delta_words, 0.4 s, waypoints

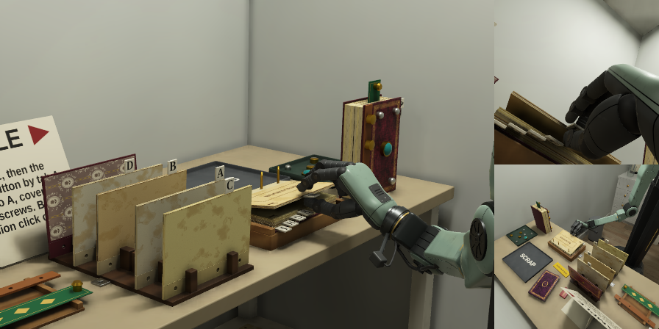R 126 452 1498, -75 27 61, -21 -96 17, 10, tips 20 42 148, 30 71 150, 9 71 150, -14 52 68. Base. Camera 535, 0 26 97, 100 -1 0

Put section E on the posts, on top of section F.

R right 6 up 30 near 8 tipnear 7 tipright 8 close 1t500500500i500500500m500500500r500500500 B500500500
